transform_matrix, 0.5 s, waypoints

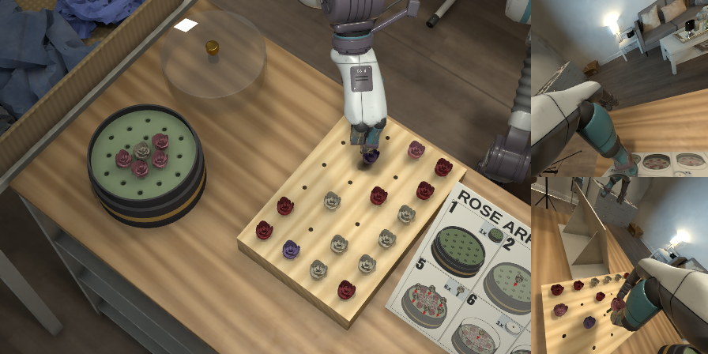R 502 -422 201, 1 1 -100, 94 35 1, 14, tips 21 33 153, 23 81 155, 9 54 80. L 831 -53 295, 0 0 -100, -100 0 0, 119, tips 21 13 152, 30 -130 154, 6 -130 154. Camera 1224 -335 1441, -43 -16 -89, -30 95 -3
right matrix: -0.348 0.937 0.009 0.502 0.937 0.348 0.008 -0.422 0.004 0.011 -1.000 0.201; gripper: 0.014; thumb: 0.021 0.033 0.153; index: 0.023 0.081 0.155; middle: 0.009 0.054 0.080
left matrix: 0.001 -1.000 -0.001 0.831 -1.000 -0.001 -0.001 -0.053 0.001 0.001 -1.000 0.295; gripper: 0.119; thumb: 0.021 0.013 0.152; index: 0.030 -0.130 0.154; middle: 0.006 -0.130 0.154

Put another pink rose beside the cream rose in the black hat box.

right matrix: 0.003 1.000 0.004 0.520 1.000 -0.003 0.002 -0.549 0.002 0.004 -1.000 0.203; gripper: 0.000; thumb: 0.022 0.043 0.151; index: 0.024 0.070 0.153; middle: 0.009 0.056 0.079
left matrix: 0.001 -1.000 -0.001 0.831 -1.000 -0.001 0.000 -0.053 0.000 0.001 -1.000 0.295
